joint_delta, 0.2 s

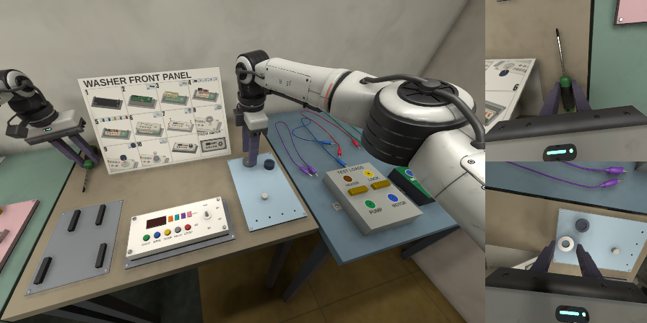R joints 94 -6 -102 37 -77 86 -66, 589 0 45, 0 1 -100, -95 -31 0, 54. L joints 99 52 -118 46 -67 75 14, 568 520 16, 9 -6 -99, -39 92 -9, 29. Torso joints 277. Base. Camera 151 3 449, 71 3 -70, 4 -100 0

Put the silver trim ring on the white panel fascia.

R487497496493495489497500 L498500500499501499499471 B500500500
